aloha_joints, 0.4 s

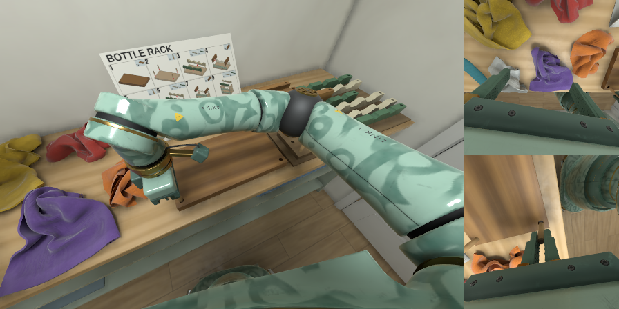R joints 93 -4 -81 102 -142 126 138, 363 92 93, 0 1 -100, -98 -20 0, 10. L joints 148 72 -113 94 160 -142 77, 450 458 269, 0 0 -100, 0 -100 0, 110. Torso joints 238. Base. Camera 183 -15 444, 59 -12 -80, -20 -98 0
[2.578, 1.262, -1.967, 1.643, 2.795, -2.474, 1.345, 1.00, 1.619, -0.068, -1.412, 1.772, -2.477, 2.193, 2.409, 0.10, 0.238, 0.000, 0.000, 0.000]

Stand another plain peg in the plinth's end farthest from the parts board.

[2.578, 1.262, -1.967, 1.643, 2.795, -2.474, 1.345, 1.00, 1.612, -0.064, -1.417, 1.774, -2.481, 2.187, 2.410, 0.00, 0.238, 0.000, 0.000, 0.000]
